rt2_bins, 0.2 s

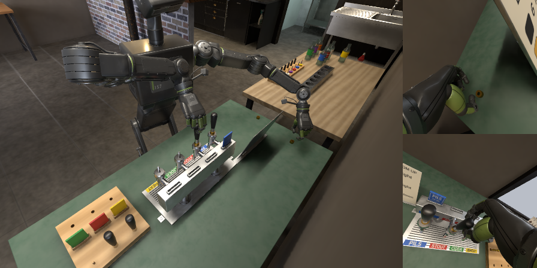R 376 -10 1071, -1 1 -100, 100 1 -1, 23, tips 15 28 125, 24 66 126, 6 66 126, -10 41 66, -22 40 59. L 501 542 852, 1 -1 -100, -88 48 -1, 19, tips 17 -24 107, 17 -70 108, 6 -44 74, -10 -40 66, -21 -39 60. Base. Camera 878 -324 1590, -60 41 -69, 53 85 3

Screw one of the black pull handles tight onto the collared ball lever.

0 128 129 127 126 127 44 238 129 138 125 127 123 126 128 123 126 128 128 126 129 128 126 128 129 127 128 128 128 206 128 128 128 128 128 128 128 128 128 128 128 128 128 128 128 128 128 128
